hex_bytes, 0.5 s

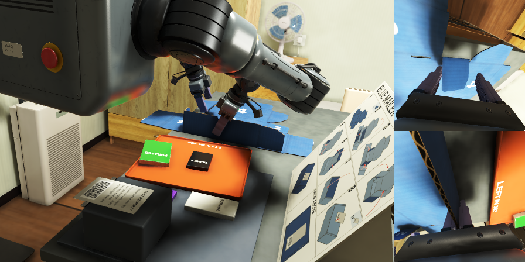R 104 444 1082, -35 93 12, -33 0 -94, 7. L 67 421 1316, 37 89 27, 19 -36 91, 78. Base. Camera 1403, 3 38 92, 100 -7 0

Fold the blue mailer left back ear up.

800800800800800800FF093E80487F970A698E3000800800800
